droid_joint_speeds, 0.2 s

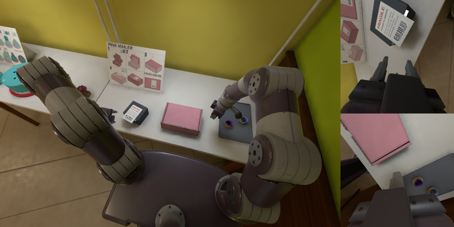R joints -6 26 40 86 15 27 -80, 449 -118 151, 1 12 -99, 96 -29 -2, 0. L joints 60 29 39 109 -56 -29 -91, 314 448 121, 50 6 -86, -86 -3 -50, 50. Torso joints 798. Base. Camera 7 19 857, 49 13 -86, 26 -97 0

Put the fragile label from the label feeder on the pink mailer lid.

[0.00, 0.00, 0.05, -0.04, 0.00, 0.00, 0.00, 1.00, 0.79, 0.64, -0.01, -0.17, -1.29, -1.10, -0.37, 0.47, 0.007, 0.000, 0.000, 0.00]
